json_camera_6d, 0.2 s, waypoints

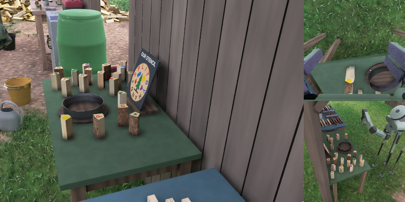R -677 -78 1197, -4 90 44, -21 -44 87, 120. Base. Camera 775, 4 -90 -44
{"arm": {"position": [-0.677, -0.078, 1.197], "rotation": [-0.977, 0.056, -0.207, -0.210, -0.442, 0.872], "gripper": 0.120}, "base": [0.000, 0.000, 0.000]}

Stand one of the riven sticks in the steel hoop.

{"arm": {"position": [-0.676, -0.078, 1.197], "rotation": [-0.977, 0.056, -0.207, -0.210, -0.442, 0.872], "gripper": 0.120}, "base": [0.011, -0.002, 0.008]}
